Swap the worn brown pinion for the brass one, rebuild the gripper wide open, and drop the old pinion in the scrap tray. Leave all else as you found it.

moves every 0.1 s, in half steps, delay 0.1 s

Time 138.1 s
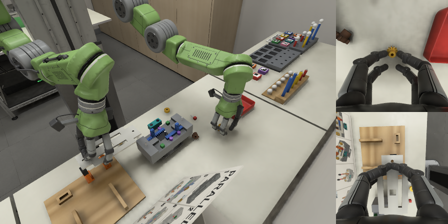C544 R438611323475594478434500575000t518494644i518504645m482546647r482456646e392568379 L543641368500600500578500563016t518516646i518484646m482485647r482516646e487572420

Lt500496500i500504500m500505500r500496500
L498498501t500501500i500501500m500505500r500496500
Lt500501500i500499500m500505500r500496500
Lm500505500r500496500
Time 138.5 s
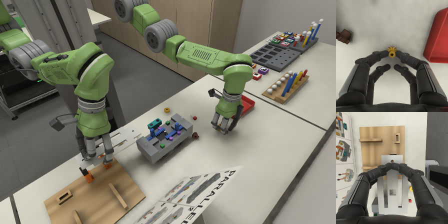C544 R438611323475594478434500575000t518494644i518504645m482546647r482456646e392568379 L543641368500600500578500563013t518515647i518486647m482491647r482511646e487571420

Lm500504500r500495500
Lm500503500r500495500
Lt500499500i500501500r500499500
Lt500495498i500507498m500507497r500495497
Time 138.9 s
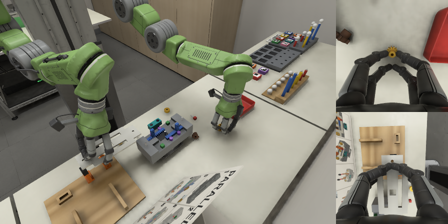C544 R438611323475594478434500575000t518494644i518504645m482546647r482456646e392568379 L543641368500600500578500563014t518515647i518485647m482494647r482508647e487571420

Lt500498500i500502500m500502499r500497499
Lt500499500m500503499r500498499
Lt500496499i500506498m500508497r500493498
Lt500492497i500511496m500513494r500488495
Lt500491496i500513494m500515493r500486493
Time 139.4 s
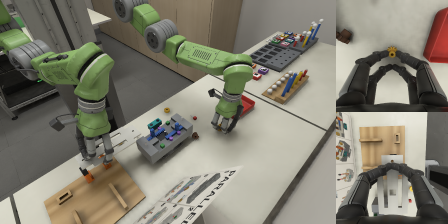C544 R438611323475594478434500575000t518494644i518504645m482546647r482456646e392568379 L543641368500600500578500563010t518513647i518487646m482496647r482507647e487571420

L498490501m500514493
L498474501t500491497i500513495m500515493r500485494
L496452502r500486494
L490436502t500491496
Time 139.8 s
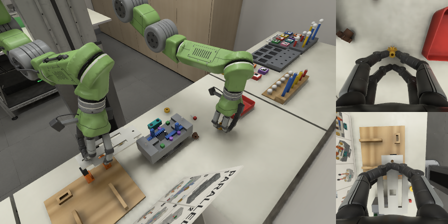C544 R438611323475594478434500575000t518494644i518504645m482546647r482456646e392568379 L543637368500600500578500563009t518513647i518487646m482496647r482507647e486571420

L478424500500504500500
L461420499500506500500
L445416497501510502500
L435414495503512501500
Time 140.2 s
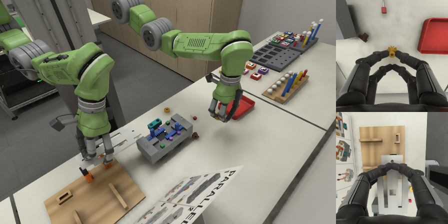C544 R438611323475594478434500575000t518494644i518504645m482546647r482456646e392568379 L537621367500600499580500560009t518512646i518487646m482496647r482507647e482570422

L426420488503512501500
L416434481501508502500
L410454472502506504500
L407478463
